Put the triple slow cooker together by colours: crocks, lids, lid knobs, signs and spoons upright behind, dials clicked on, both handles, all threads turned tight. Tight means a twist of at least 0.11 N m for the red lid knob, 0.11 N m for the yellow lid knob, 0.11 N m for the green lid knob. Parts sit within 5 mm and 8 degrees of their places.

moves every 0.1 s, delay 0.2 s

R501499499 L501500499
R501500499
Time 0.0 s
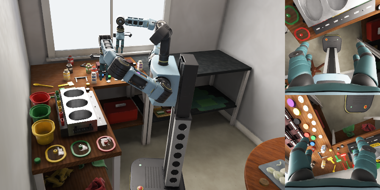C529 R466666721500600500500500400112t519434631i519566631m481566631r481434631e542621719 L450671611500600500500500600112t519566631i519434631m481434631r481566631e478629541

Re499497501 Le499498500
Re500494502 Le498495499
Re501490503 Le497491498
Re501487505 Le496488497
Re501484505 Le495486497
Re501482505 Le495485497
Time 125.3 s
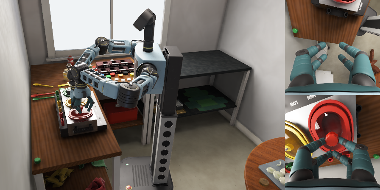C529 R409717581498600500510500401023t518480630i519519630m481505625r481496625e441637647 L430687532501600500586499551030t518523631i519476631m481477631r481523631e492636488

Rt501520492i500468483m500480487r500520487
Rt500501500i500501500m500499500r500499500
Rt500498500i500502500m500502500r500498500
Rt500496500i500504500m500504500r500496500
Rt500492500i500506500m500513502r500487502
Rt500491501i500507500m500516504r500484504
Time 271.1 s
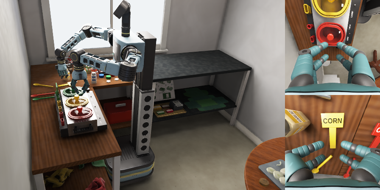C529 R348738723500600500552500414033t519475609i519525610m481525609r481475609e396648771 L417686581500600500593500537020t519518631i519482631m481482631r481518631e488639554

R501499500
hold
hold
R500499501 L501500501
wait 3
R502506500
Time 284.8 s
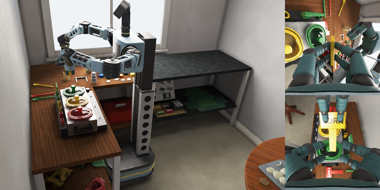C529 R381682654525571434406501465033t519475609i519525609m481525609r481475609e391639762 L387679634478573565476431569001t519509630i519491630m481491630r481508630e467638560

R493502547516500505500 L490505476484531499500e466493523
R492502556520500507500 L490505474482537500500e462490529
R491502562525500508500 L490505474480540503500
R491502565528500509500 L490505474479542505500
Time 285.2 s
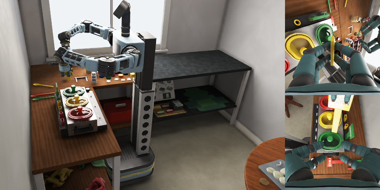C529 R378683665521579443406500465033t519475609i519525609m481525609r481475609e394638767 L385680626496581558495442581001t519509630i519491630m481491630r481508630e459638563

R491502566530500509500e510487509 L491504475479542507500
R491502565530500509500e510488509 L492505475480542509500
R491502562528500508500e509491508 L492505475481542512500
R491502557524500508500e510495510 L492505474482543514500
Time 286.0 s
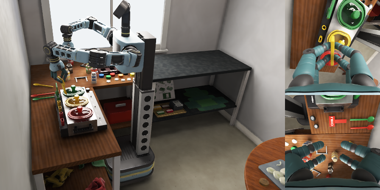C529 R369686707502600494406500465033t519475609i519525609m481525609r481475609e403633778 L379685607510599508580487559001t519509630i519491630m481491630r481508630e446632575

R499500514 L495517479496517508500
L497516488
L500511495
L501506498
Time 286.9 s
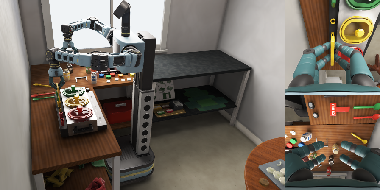C529 R368686713500600500406500465033t519475609i519525609m481525609r481475609e405634780 L377692599500600500593500538001t519509630i519491630m481491630r481508630e449634572

L502517500
L502518500
L502517499
L501515500500501500500
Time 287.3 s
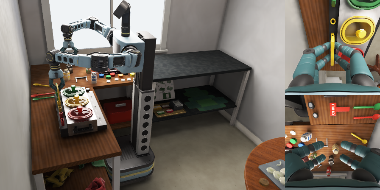C529 R368686713500600500406501465033t519475609i519525609m481525609r481475609e405634780 L377695599500600500593500538001t519509630i519491630m481491630r481508630e449635572

L502513500
L502511500
L502508500
hold
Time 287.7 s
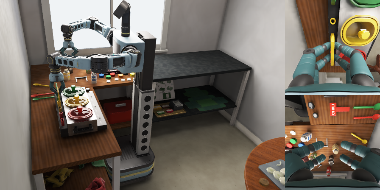C529 R368686713500600500406500465033t519475609i519525609m481525609r481475609e405634780 L377700599500600500593500537001t519509630i519491630m481491630r481508630e448638572

hold
hold
hold
L500497499
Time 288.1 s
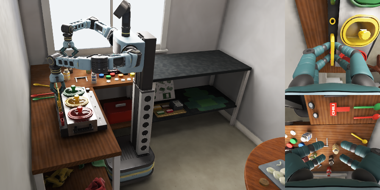C529 R368686713500600500406500465033t519475609i519525609m481525609r481475609e405634780 L377701599500600500593500537001t519509630i519491630m481491630r481508630e448638572

L501490499
L501482499e499491502
L501475500e501487502
L502475501
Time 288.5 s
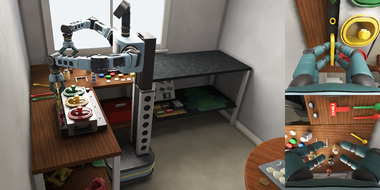C529 R368686713500600500406501465033t519475609i519525609m481525609r481475609e405634780 L377700599500600500593500537001t519509630i519491630m481491630r481508630e448638572

L502479501
L502487500
hold
hold
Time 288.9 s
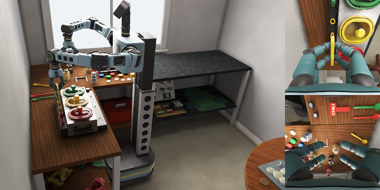C529 R368686713500600500406500465033t519475609i519525609m481525609r481475609e405634780 L377692599500600500593500537001t519509630i519491630m481491630r481508630e449634572

hold
hold
L501505500
L501511499
L501517499499500501500
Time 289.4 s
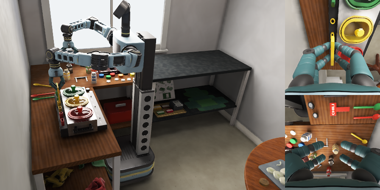C529 R368686713500600500406501465033t519475609i519525609m481525609r481475609e405634780 L377692599500600500593500537001t519509630i519491630m481491630r481508630e449634572

L501518499
L501517500
L501516500
L502514500
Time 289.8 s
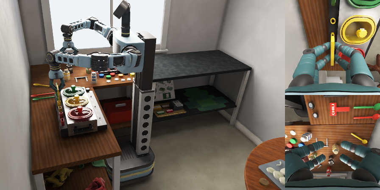C529 R368686713500600500406501465033t519475609i519525609m481525609r481475609e405634780 L377696598500600499593501537001t519509630i519491630m481491630r481508630e449635572

L501511500
L501507500
hold
hold
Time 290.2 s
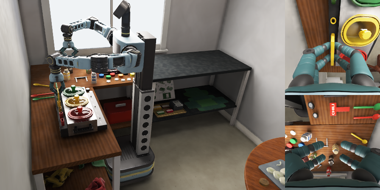C529 R368686713500600500406500465033t519475609i519525609m481525609r481475609e405634780 L377701599499600499593501537001t519509630i519491630m481491630r481508630e448637572

hold
hold
L502505499
L502511499
L502516500
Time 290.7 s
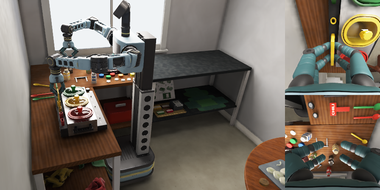C529 R368686713500600500406501465033t519475609i519525609m481525609r481475609e405634780 L376702599499600499593501537001t519509630i519491630m481491630r481508630e448638572

L501517500
L501514500
L501511500
hold
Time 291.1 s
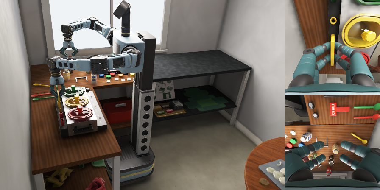C529 R368686713500600500406501465033t519475609i519525609m481525609r481475609e405634780 L377706598499600499593501537001t519509630i519491630m481491630r481508630e448640572

hold
hold
L502500499
hold
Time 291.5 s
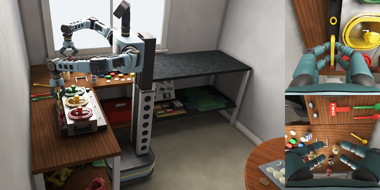C529 R368686713500600500406500465033t519475609i519525609m481525609r481475609e405634780 L376709599499600499593501537001t519509630i519491630m481491630r481508630e448641572

hold
Lt500489495i500519491m500519490r500480490
Lt499500500i500499500m500500499r500500499
Lt500502500i500498500m500498500r500502500
Lt500504500i500496500m500496500r500504500
Lt500506500i500494500m500494500r500507500
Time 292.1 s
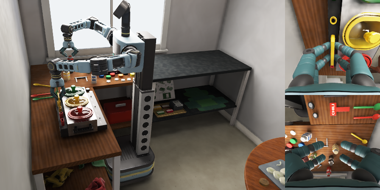C529 R368686713500600500406501465033t519475609i519525609m481525609r481475609e405634780 L377709598499600499593501537004t518510630i519490631m481489630r481510631e448641572

Lt500507500i500493500m500493500r500508500
Lt500505501i500495500m500495501r500506500
Lr500503500
hold
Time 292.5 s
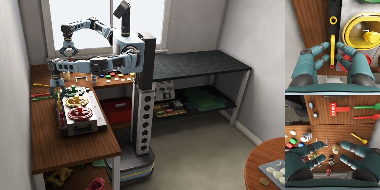C529 R368686713500600500406500465033t519475609i519525609m481525609r481475609e405634780 L377709598499600499593501537018t518517630i519483631m481483631r481517631e448641572

hold
hold
hold
hold
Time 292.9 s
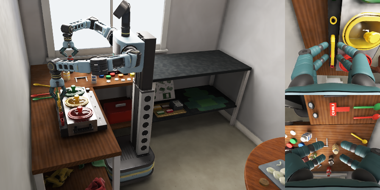C529 R368686713500600500406501465033t519475609i519525609m481525609r481475609e405634780 L377709598499600499593501537020t518518631i519482631m481482631r481518631e448641572

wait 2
R500506497500504500500t500498502i500502502m500502502r500497502 L501492500
R499514493500509500500t500486513i500516515m500516515r500484515 L502483500
R497525488500518500500t500476521i500524521m500524521r500476521 L503470499
R496532485500526501500t500463518i500538518m500538518r500463518 L507462497
R495539483500535501500t500473510i500528510m500528510r500472510 L522462490
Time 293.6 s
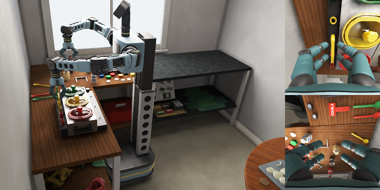C529 R367690711501600500404501473057t519463621i519536621m481536621r481464621e403634779 L377705598499600499593501537020t518518631i519482631m481482631r481518631e448639571

R495542481500542501500i500519503m500519503r500480503e483504482 L539466482
R495542480500546501500t500494500i500508500m500508500e483503481 L554473474
R495541481499548501500 L562479470501500499500
R495540481499548501500r500499500 L564483469
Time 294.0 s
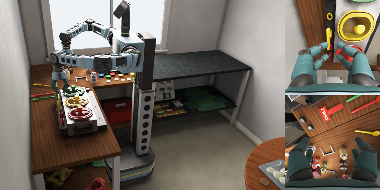C529 R365703706501600501401501515112t519436631i519565631m481565631r481435631e398636773 L386694594499600499593502537020t518518631i519482631m481482631r481518631e458635565

R494540482499548501500 L562485471
R493542482500548501500 L555487475e553502481
R494543482500546501500 L548490479500500498500
R494542482500541501500 L537492484
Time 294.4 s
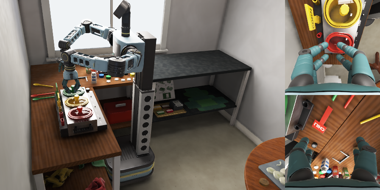C529 R363716699501600501423500564112t519434631i519566631m481566631r481434631e393639766 L406689586498600500593502537020t518518631i519482631m481482631r481518631e478635556

R495538483500535501500 L527495489
R496531486499526501500 L516497494
R497523490499518501500
R498514494
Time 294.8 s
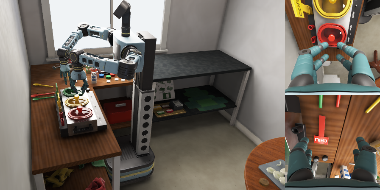C529 R362728694501600501452499588112t519434631i519566631m481566631r481434631e390643760 L415687582499600500593501537020t518518631i519482631m481482631r481518631e487636555

hold
hold
R501500501
hold
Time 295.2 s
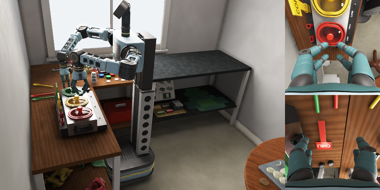C529 R361733692500600500463500593112t519434631i519566631m481566631r481434631e389646756 L417686581500600500593500537020t518518631i519482631m481482631r481518631e488636554

hold
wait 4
R501505501e499500496
R501512502e497502494
R501522502
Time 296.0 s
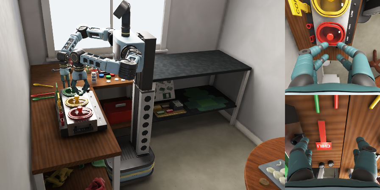C529 R361733692500600500463500593112t519434631i519566631m481566631r481434631e389646756 L417686581500600500593500537020t518518631i519482631m481482631r481518631e488636554

R501529501
R501532501
R501531501
R501526501
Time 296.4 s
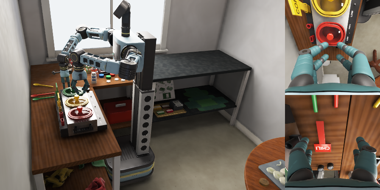C529 R361740692500600500463500593112t519434631i519566631m481566631r481434631e388648754 L417686581500600500593500537020t518518631i519482631m481482631r481518631e488636554

R501521501
R501517501
R502515501
R501513501
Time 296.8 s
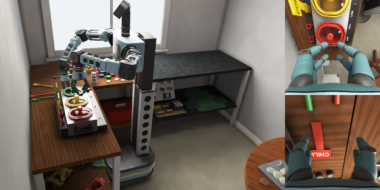C529 R361748693500600500463500593112t519434631i519566631m481566631r481434631e387652752 L417686581500600500593500537020t518518631i519482631m481482631r481518631e488636554

R501511501
hold
hold
hold
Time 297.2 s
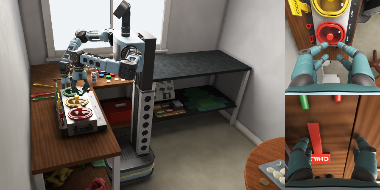C529 R361753693500600500463500593112t519434631i519566631m481566631r481434631e387654750 L417686581500600500593500537020t518518631i519482631m481482631r481518631e488636554

R501500501
R501498502
R499498506
R497498511r500501500
R495499517
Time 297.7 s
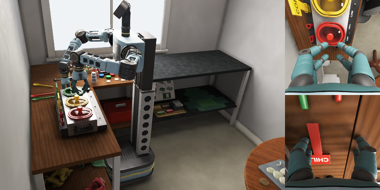C529 R361753693500600500463500593112t519434631i519566631m481566631r481434631e387654751 L417687581500600500593500537020t518518631i519482631m481482631r481518631e488636554

R494499520
R494499522
R494499522
R494500519
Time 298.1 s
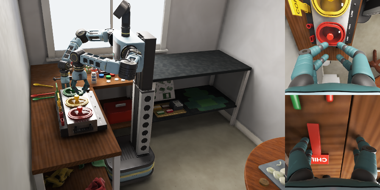C529 R359753698500600500463500593112t519434631i519566631m481566631r481434631e388654754 L417686581500600500593500537020t518518631i519482631m481482631r481518631e488636554

R495500516
hold
R499499506
hold
